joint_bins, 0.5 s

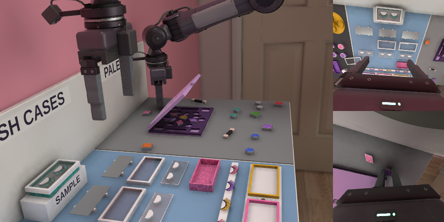R joints 30 14 0 45 -41 -71 12, 567 -311 24, 0 0 -100, 35 -94 0, 18. L joints 93 43 -112 100 -70 -1 147, 470 201 208, 0 0 -100, 0 -100 0, 110. Torso joints 886. Base. Camera 212 715 391, 29 -89 -35, -96 -29 -7

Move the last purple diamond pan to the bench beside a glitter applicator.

95 134 178 178 79 103 140 28 128 128 128 128 128 128 128 255 128 128 128 128
